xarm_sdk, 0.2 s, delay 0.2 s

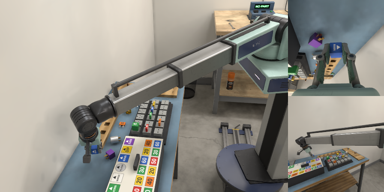R 892 396 883, 5 -33 -94, 100 4 3, 27. Base. Camera 674 1113 1588, 0 -84 -54, -100 3 -6
arm.set_servo_cartesian([892.4, 395.7, 883.4, 177.9, 19.6, 91.7])
arm.set_gripper_position(237)
base.move(0.0, 0.0, 0.0)

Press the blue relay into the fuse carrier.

arm.set_servo_cartesian([828.3, 310.9, 924.5, 172.7, -6.8, 87.5])
arm.set_gripper_position(0)
base.move(0.0, -0.1, 0.0)
